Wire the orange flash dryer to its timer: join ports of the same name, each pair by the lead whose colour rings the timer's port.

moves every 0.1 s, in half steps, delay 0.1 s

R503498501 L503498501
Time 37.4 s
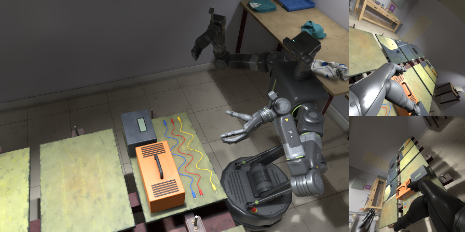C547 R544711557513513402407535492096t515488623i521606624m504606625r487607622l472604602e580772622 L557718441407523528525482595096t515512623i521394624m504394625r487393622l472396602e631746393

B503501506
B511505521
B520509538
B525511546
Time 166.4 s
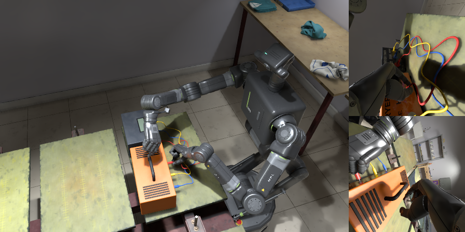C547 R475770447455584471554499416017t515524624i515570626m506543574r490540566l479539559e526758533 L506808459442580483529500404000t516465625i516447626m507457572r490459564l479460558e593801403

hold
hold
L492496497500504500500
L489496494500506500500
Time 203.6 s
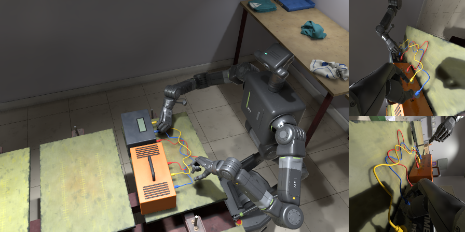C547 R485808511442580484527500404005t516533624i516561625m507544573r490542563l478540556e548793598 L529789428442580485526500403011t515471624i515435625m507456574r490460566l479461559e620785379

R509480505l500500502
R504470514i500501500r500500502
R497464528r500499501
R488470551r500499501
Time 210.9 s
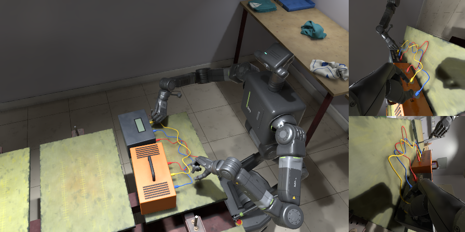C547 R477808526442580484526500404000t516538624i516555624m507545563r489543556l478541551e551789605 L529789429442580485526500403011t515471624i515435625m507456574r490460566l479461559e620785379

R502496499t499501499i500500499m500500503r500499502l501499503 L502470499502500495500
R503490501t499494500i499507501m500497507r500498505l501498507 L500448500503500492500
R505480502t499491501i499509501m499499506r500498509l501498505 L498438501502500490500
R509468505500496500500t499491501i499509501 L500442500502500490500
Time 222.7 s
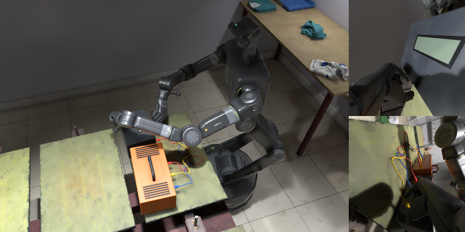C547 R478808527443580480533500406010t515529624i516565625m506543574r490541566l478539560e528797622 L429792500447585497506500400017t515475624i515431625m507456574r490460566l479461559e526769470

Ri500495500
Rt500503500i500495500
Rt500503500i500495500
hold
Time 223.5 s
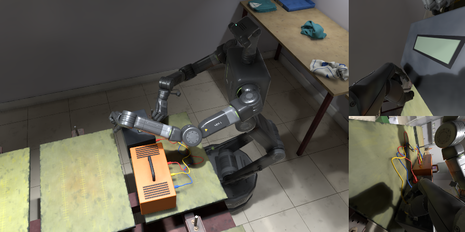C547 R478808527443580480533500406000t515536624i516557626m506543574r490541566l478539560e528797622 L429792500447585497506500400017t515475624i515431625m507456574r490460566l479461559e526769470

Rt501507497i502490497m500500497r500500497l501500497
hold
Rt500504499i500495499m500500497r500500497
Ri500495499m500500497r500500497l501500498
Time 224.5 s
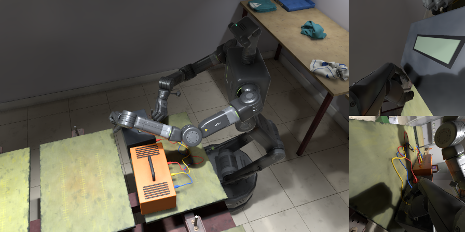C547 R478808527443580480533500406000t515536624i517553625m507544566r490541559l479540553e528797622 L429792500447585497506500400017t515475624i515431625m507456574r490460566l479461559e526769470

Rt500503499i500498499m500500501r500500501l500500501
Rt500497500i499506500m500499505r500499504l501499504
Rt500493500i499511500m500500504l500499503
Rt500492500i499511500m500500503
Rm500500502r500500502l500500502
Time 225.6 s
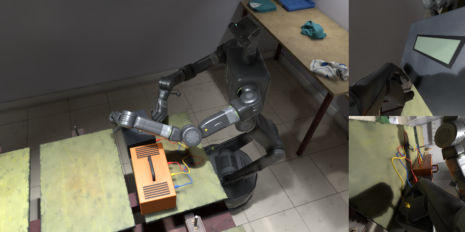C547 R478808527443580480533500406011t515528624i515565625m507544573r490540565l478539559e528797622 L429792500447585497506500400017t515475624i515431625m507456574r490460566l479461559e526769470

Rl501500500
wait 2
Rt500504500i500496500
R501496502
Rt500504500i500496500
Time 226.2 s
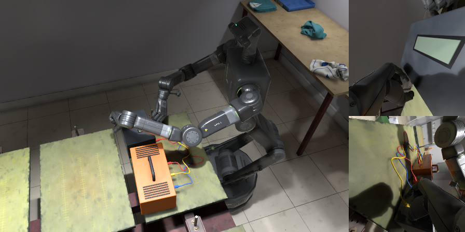C547 R478808526443580480533500406008t515531624i515563625m507544574r490540566l479539559e527796622 L429792500447585497506500400017t515475624i515431625m507456574r490460566l479461559e526769470

Rt500504500i501495500
Rt500504500
Rt500504500i501495500
Rt500504500
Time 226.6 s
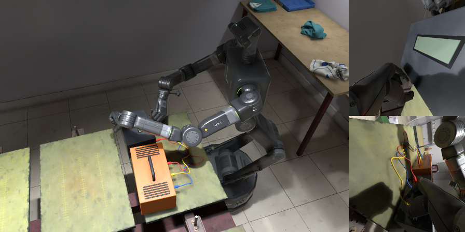C547 R478807526443580480533500406002t515535624i516558625m507544574r490540566l479539559e527796622 L429792500447585497506500400017t515475624i515431625m507456574r490460566l479461559e526769470

Rt500502499i500497499
Rt500506498i500493498m500500498r500500498l500500499
Rt500507498m500500497r500500497l500500497
Rt500504499i501496499
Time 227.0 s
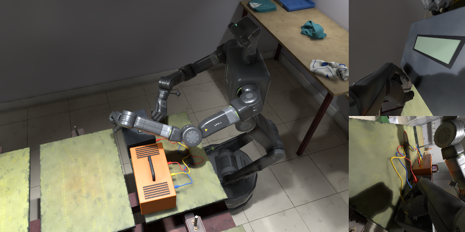C547 R478808526443580480533500406000t515537624i516555625m507544572r490540564l479539558e527796622 L429792500447585497506500400017t515475624i515431625m507456574r490460566l479461559e526769470

R499498503t500505499i501495499m500500497r500500497 L506498504
R495498502i501495498m500500497r500500497l501501498 L514500507500502500500
R487498501t500506498i501494498m500500497l501501498 L519502507
R485498500t500507498i501492497m500500497r500500497l500501498 L516502506
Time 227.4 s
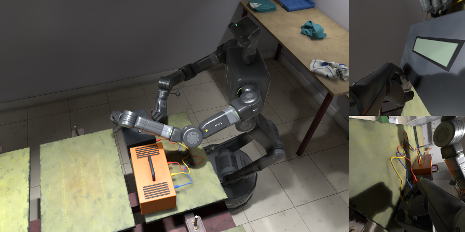C547 R477808526443580480533500406000t516538624i517555625m507544569r490540561l479540555e527796621 L430792501447585497505500400016t515475624i515432625m507456574r490460566l479461559e527771469

R482496499t500509497i501491497m500500497l500500498 L513504505
R479496498t499510497i501490497m500500497r500501497l500500498 L514506507
R478496499t499511496i502489496m500500497l500501498 L517506508
R478494499t499512496i502488495l500501498 L518508511i501498500
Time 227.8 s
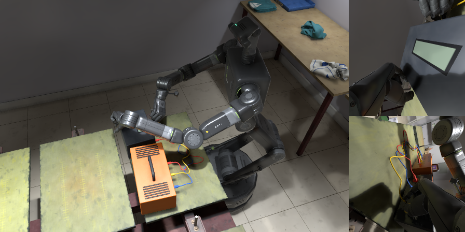C547 R476808526444581480534500406000t518538624i517554625m507544565r490541558l479540553e526795621 L430792500446584497507501400016t515475624i515432625m507456574r490460566l479461559e527772468

R480494500m500501498r499501498 L521508512
R486496504l500501499
hold
L524510513
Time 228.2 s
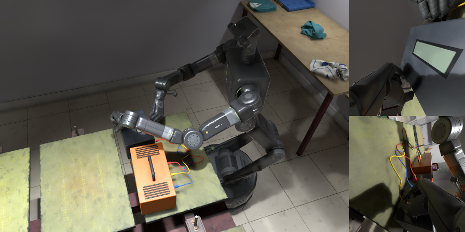C547 R474808525444580480534500406000t518539624i518555625m507545563r490542556l478542551e526795620 L430792500446584496509501400016t515475624i514432625m507456574r490460566l479461559e528772468

Li501497501
hold
hold
R498496510r500501500 L517506514i502499500
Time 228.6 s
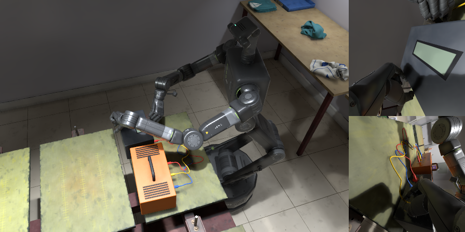C547 R474808525444580480534500406000t518539624i517556625m507545563r490542556l478542551e526795620 L430792500446584496509502400017t515475624i514430626m507456574r490460566l479461559e528772467

R506498513t498505498i500492497m500500502r500500501l501499501 L511498510
R510498513t498496500i499501499m500500504r500499506l501499503 L503490507
R510498513t498489501i498507500m500497508l501498504 L495482502i502499500
R509490509t499488502i499507500m499499509r500499504l501498507 L488480499
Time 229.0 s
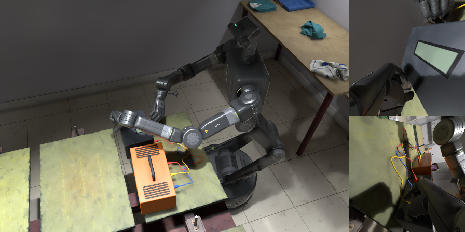C547 R476808527443580480533500406000t515537623i516560625m507544567r490541561l479541554e527796622 L429790500448585497506501400017t515475624i516430626m507456574r490460566l479461559e526769469

R507480506t500492501i499506500r500500502 L488480497
R516460506r500500502l500499504 L497478499i499501500
R531442510i500501500r500500502 L512470501
R551426516500502500500i500499500m500500501r500500502 L538460502
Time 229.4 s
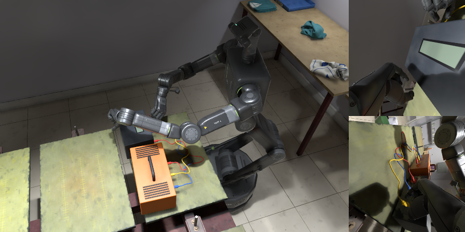C547 R478802528443580480533500406011t515529624i515566625m506544574r490541563l479539559e526794622 L428787500447585497505500400017t515475624i516430626m507456574r490460566l479461559e524766471

R569420521500504500500r500500502 L567454503
R574422523 L591464498
R568428524500504500500 L608476495e557536428
R552444518 L613484493
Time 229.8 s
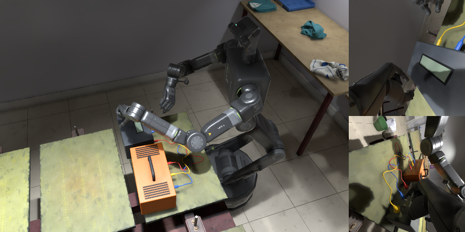C547 R491787532442579481531500405011t515529624i515565626m506543574r490541565l478539560e524791625 L442779499447585497505500400017t515475624i515431626m507456574r490460566l479461559e530770462

R534464511 L616484494
R516482506 L616484494
L616484494
L616486494
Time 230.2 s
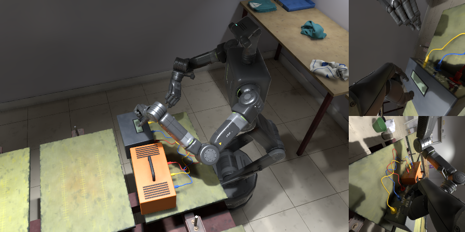C547 R497781534442580482530500405011t515529624i515565626m506543574r490541565l478539560e522788625 L467776497446584497505500400017t515475624i515431626m507456574r490460566l479461559e547777445

L616486494
L618486493
L615488492
L612490491
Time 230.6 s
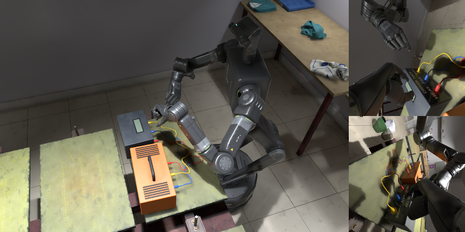C547 R496781534442580482530500405011t515529624i515565626m506543574r490541565l478539560e522788625 L488774495446584497505500400017t515475624i515431626m507456574r490460566l479461559e558778437

L603494491
L576496494
L549498497
L522498499
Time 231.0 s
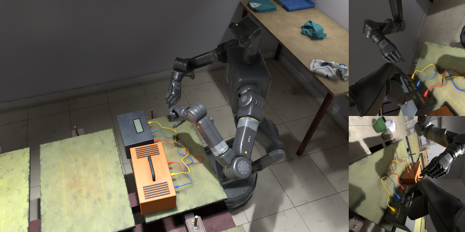C547 R497781534442580482530500405011t515529624i515565626m506543574r490541565l478539560e522788625 L506773493447584497505500400017t515475624i515431626m507456574r490460566l479461559e575774428

L507498501
L501498502
hold
hold
hold
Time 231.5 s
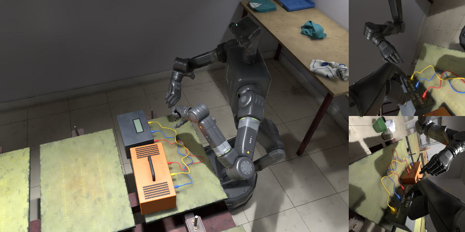C547 R497781534442580482530500405011t515529624i515565626m506543574r490541565l478539560e522788625 L508773493447585497505500400017t515475624i515431626m507456574r490460566l479461559e578773427

hold
L500498500
hold
hold
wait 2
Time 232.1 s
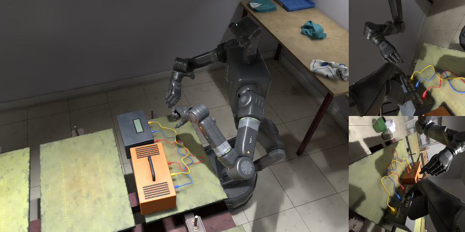C547 R497781534442580482530500405011t515529624i515565626m506543574r490541565l478539560e522788625 L508773493447585497505500400017t515475624i515431626m507456574r490460566l479461559e578773427

hold
hold
hold
hold
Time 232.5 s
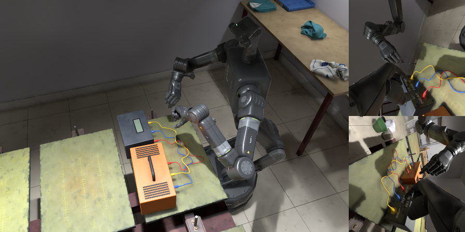C547 R497781534442580482530500405011t515529624i515565626m506543574r490541565l478539560e522788625 L508773493447585497505500400017t515475624i515431626m507456574r490460566l479461559e578773427

hold
hold
hold
hold
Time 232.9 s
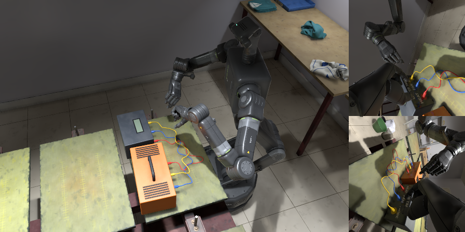C547 R497781534442580482530500405011t515529624i515565626m506543574r490541565l478539560e522788625 L508773493447585497505500400017t515475624i515431626m507456574r490460566l479461559e578773427

done
